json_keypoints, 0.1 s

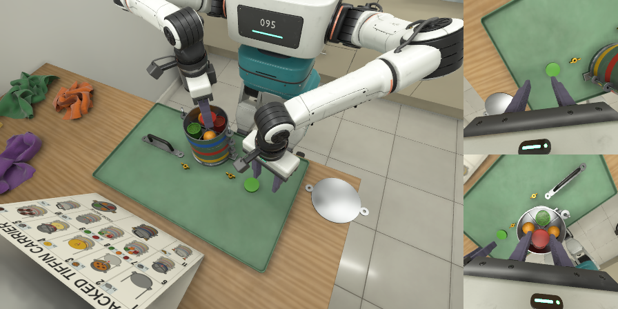R 450 -52 175, 0 0 -100, -71 -70 0, 47. L 518 172 82, 0 0 -100, -25 -97 0, 55. Base. Camera 782 253 679, -42 -30 -85, -47 88 -7
{"right": {"points": [450.3, -51.8, 295.0, 474.3, -28.1, 175.0, 426.2, -75.2, 174.9]}, "left": {"points": [518.9, 172.3, 202.1, 508.9, 135.9, 82.1, 527.8, 208.8, 82.1]}, "base": [0.0, 0.0, 0.000]}

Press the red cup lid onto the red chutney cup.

{"right": {"points": [445.5, -47.6, 294.0, 468.1, -25.2, 174.0, 422.9, -69.7, 173.9]}, "left": {"points": [518.9, 172.2, 202.2, 509.0, 135.9, 82.2, 527.8, 208.8, 82.2]}}
